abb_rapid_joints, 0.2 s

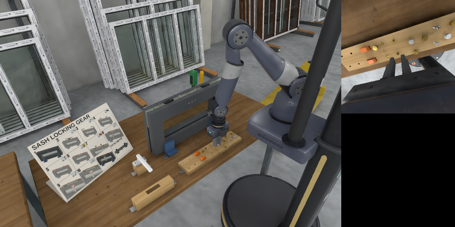R joints -55 56 111 0 14 55, 246 271 815, -1 -1 -100, 0 -100 1, 18. Torso joints 588. Base. Camera -336 953 1629, 67 -47 -57, -60 -80 -6
MoveAbsJ [-55.4,55.7,111.3,0.3,13.6,55.3], vmax, fine, tool0;
g_MoveTo 18.3;
Set_torso [587.9];
Set_base [0.0,0.0,0.0];

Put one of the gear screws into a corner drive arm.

MoveAbsJ [-55.8,58.2,110.7,-0.8,11.4,57.3], vmax, fine, tool0;
Set_base [0.1,0.2,0.0];
